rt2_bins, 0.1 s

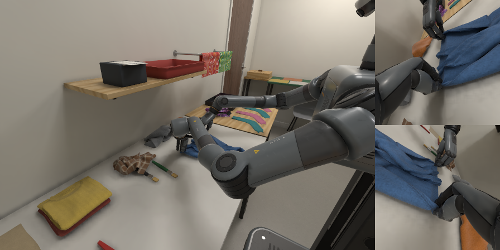R 623 -186 810, 9 -1 -100, 42 91 3, 0, tips 15 43 123, 24 54 125, 6 52 126, -13 48 121. L 637 45 810, 8 0 -100, -42 91 -4, 0, tips 16 -45 123, 24 -56 125, 6 -50 126, -13 -47 121. Base. Camera 232 672 1317, 47 -77 -43, -85 -53 2

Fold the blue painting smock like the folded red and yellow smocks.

0 134 129 128 127 128 126 255 128 128 128 128 128 128 128 128 128 128 128 128 133 128 128 128 128 128 255 128 128 128 128 128 128 128 128 128 128 128 128 128 128 128
